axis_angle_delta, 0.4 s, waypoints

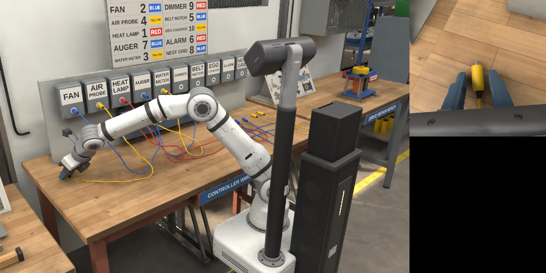R 558 549 16, 59 26 -76, 41 -91 0, 30. Base. Camera -616 932 661, 68 -61 -40, -67 -75 1

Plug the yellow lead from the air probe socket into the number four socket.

position: 0.0 0.0 0.0; rotation: -0.39 -0.53 -0.76 0.1; gripper: 0.0
base: 0.0 0.0 0.0
